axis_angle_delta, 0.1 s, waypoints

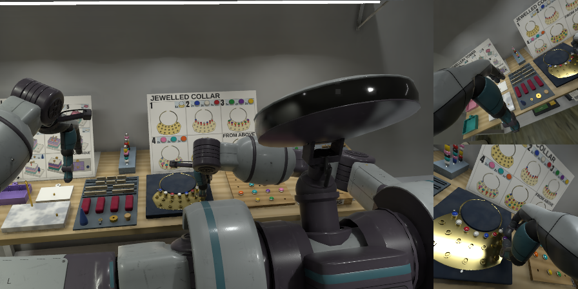R 727 117 32, 7 -2 -100, 97 -24 7, 0, tips 24 42 134, 27 70 136, 8 55 81. L 603 495 251, 0 0 -100, -100 0 0, 119, tips 21 14 152, 30 -130 154, 6 -130 154. Base. Camera -352 283 795, 87 -17 -47, -18 -98 2

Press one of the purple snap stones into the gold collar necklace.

right position: 0.0 0.0 -0.4; rotation: -0.62 -0.29 -0.72 0.6; gripper: 0.1; thumb: 0.1 0.4 -0.2; index: 0.1 -0.4 -0.2; middle: 0.0 0.0 0.0
left position: 0.0 -0.1 0.0
base: 0.0 0.0 0.0
